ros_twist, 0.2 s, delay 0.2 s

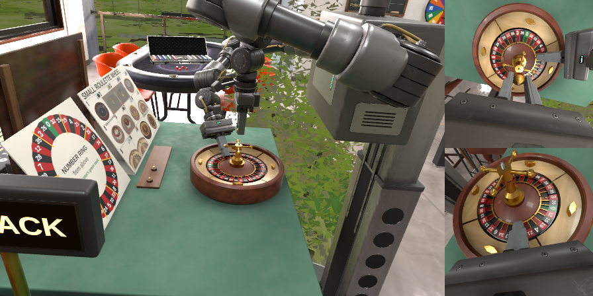R 383 -95 58, -38 64 -67, 86 51 0, 0. L 344 -29 182, 1 0 -100, 8 -100 0, 23. Base. Camera 387 861 557, 1 -89 -45, -100 -4 6

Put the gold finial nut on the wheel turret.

right_twist: {linear: {x: 0.000, y: 0.000, z: 0.000}, angular: {x: 0.00, y: 0.00, z: 0.00}}
right_gripper: {position: 0.000}
left_twist: {linear: {x: 0.002, y: -0.001, z: -0.011}, angular: {x: 0.00, y: 0.00, z: 0.00}}
left_gripper: {position: 0.000}
cmd_vel: {linear: {x: 0.000, y: 0.000}, angular: {z: 0.00}}
